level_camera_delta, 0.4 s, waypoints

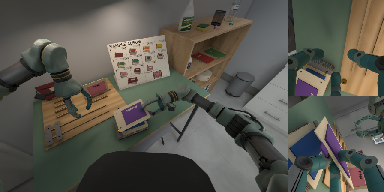R -6 459 341, -92 16 -36, -38 -60 70, 0, tips 0 -7 146, 10 6 147, -6 2 145. L -280 405 296, 10 97 -23, -93 17 31, 45, tips 0 30 147, 26 -15 147, -26 -15 146. Base. Camera 560, 0 73 69, 100 0 0

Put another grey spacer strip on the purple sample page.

R505505500488501493519t500519488i473484480m524488482 L397564475503443516501t500499500i499500500m500500501 B500500500
